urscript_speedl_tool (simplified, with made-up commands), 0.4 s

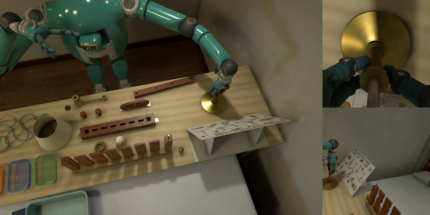R -361 671 586, 92 7 -38, -34 -32 -88, 126, tips 0 -75 146, 12 74 147, -12 74 147. L 312 1094 607, 0 100 0, 94 0 34, 12, tips 0 15 145, 12 -14 147, -12 -14 146. Base. Camera 1217, 0 90 43, 100 0 0

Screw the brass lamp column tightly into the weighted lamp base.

right: speedl(in_tool([0.000, 0.000, 0.000, 0.00, 0.00, 0.00]), a=5)
right: rq_move(0)
right: set_thumb([0.000, 0.000, 0.000])
right: set_index([0.000, 0.000, 0.000])
right: set_middle([0.000, 0.000, 0.000])
left: speedl(in_tool([-0.002, -0.002, 0.000, 0.00, 0.00, 2.15]), a=5)
left: rq_move(255)
left: set_thumb([0.000, 0.000, 0.000])
left: set_index([0.000, 0.000, 0.000])
left: set_middle([0.000, 0.000, 0.000])
set_base([0.000, 0.000, 0.000])
